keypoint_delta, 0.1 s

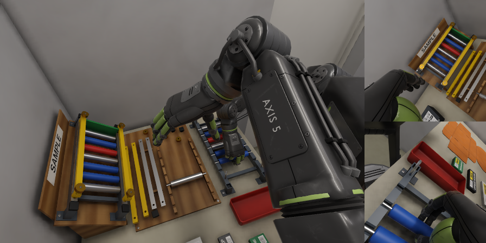R 177 739 525, -4 99 13, 29 13 -95, 19, tips 15 30 124, 24 64 125, 6 64 125, -10 43 56, -22 42 51. L -9 322 292, 0 100 0, 99 0 -13, 96, tips 15 12 123, 21 -106 124, 4 -106 125, -13 -107 122, -28 -104 102. Base. Camera 782, -5 70 72, 100 6 0

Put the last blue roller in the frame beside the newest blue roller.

R500500500504502487495498515t501515496i499493498m500492497r499500500l500500500 L500500500500500500500500500 B500500500
